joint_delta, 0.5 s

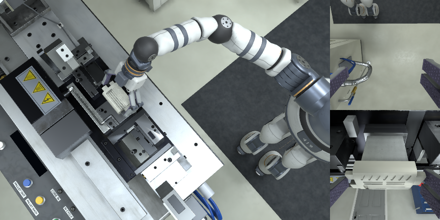R joints 140 62 67 58 -78 -76 -6, 508 -518 170, 59 0 -81, 0 100 0, 120. L joints 159 38 60 88 -45 -105 43, 329 221 219, 0 0 -100, 0 100 0, 120. Torso joints 442. Camera 564 -190 1206, -14 -19 -97, -77 64 -1

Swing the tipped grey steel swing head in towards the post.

R557521505714418494677500 L498500499500500501499500
